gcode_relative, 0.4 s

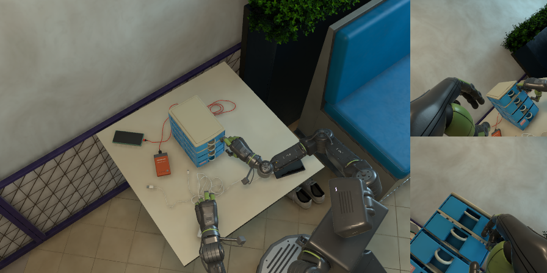R 633 -94 137, 85 -1 -53, 53 -2 85, 30, tips 16 16 107, 16 78 108, 6 44 74, -10 40 66, -21 39 60. L 462 216 328, 49 -46 -74, -53 52 -67, 32, tips 15 -23 124, 24 -70 125, 6 -70 125, -10 -40 66, -21 -39 60. Base. Camera 83 658 1812, 33 -38 -86, -78 -63 -2

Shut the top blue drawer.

T1 G91 G1 X-45.2 Y-6.9 Z40.2 A-0.5 B3.6 C3.1 S30.7
T2 G91 G1 X-0.4 Y-0.1 Z0.2 A0.0 B0.0 C0.0 S32.0
